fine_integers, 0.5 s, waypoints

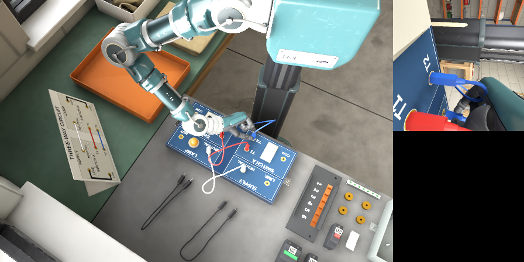R 133 -68 58, 26 76 -59, -91 40 12, 0, tips 13 39 123, 15 60 125, 7 45 63, -10 43 56, -22 42 51. Base. Camera 634 -103 1113, -41 -13 -90, -21 98 -5
13312,-6805,5756,-12070,19771,7551,0,1269,3878,12312,1550,6047,12496,676,4473,6281,-1006,4318,5581,-2197,4208,5065,0,0,0

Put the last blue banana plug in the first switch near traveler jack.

13621,-6960,4503,-12078,19775,7489,0,1826,6600,11002,2146,3158,11103,673,4478,6304,-1018,4338,5566,-2159,4209,5055,5,1,0
